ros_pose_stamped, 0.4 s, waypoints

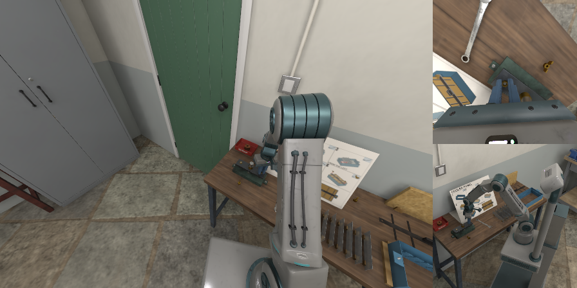R 521 18 73, 0 0 -100, -32 95 0, 12. Base. Camera 5 167 710, 73 14 -67, 19 -98 0
pose: {position: {x: 0.5212, y: 0.0182, z: 0.0733}, orientation: {x: -0.164, y: 0.986, z: 0.002, w: 0.001}}
gripper: {position: 0.0122}
base: {forward: 0.0000, left: 0.0000, turn_left: 0.000}

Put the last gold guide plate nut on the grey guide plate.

pose: {position: {x: 0.5216, y: 0.0181, z: 0.0713}, orientation: {x: -0.157, y: 0.988, z: 0.002, w: -0.003}}
gripper: {position: 0.0222}
